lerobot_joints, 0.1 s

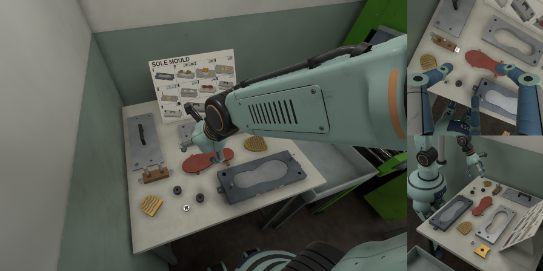R joints -13 -12 135 -3 25 109, 365 83 1077, 41 10 -91, -4 -99 -12, 87, tips 0 -54 147, 43 25 147, -43 25 147. Torso joints 279. Base. Head -19 50. Camera 44 185 1526, 61 -21 -76, -32 -95 0
{"j1.pos": -12.7, "j2.pos": -12.1, "j3.pos": 135.3, "j4.pos": -3.0, "j5.pos": 24.7, "j6.pos": 108.5, "grip.pos": 61, "thumb_x.pos": 0.0, "thumb_y.pos": -54.0, "thumb_z.pos": 146.6, "index_x.pos": 43.5, "index_y.pos": 25.2, "index_z.pos": 146.6, "middle_x.pos": -43.4, "middle_y.pos": 25.2, "middle_z.pos": 146.6, "t1.pos": 279.3, "forward.pos": 0.0, "left.pos": 0.0, "turn_left.pos": 0.0, "pan.pos": -18.7, "tilt.pos": 49.8}

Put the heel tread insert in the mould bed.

{"j1.pos": -17.5, "j2.pos": -7.6, "j3.pos": 136.9, "j4.pos": 10.0, "j5.pos": 19.0, "j6.pos": 92.0, "grip.pos": 64, "thumb_x.pos": 0.0, "thumb_y.pos": -52.8, "thumb_z.pos": 146.6, "index_x.pos": 46.2, "index_y.pos": 26.6, "index_z.pos": 147.0, "middle_x.pos": -46.2, "middle_y.pos": 26.6, "middle_z.pos": 147.0, "t1.pos": 279.3, "forward.pos": 0.1, "left.pos": 0.0, "turn_left.pos": 0.0, "pan.pos": -18.6, "tilt.pos": 49.8}
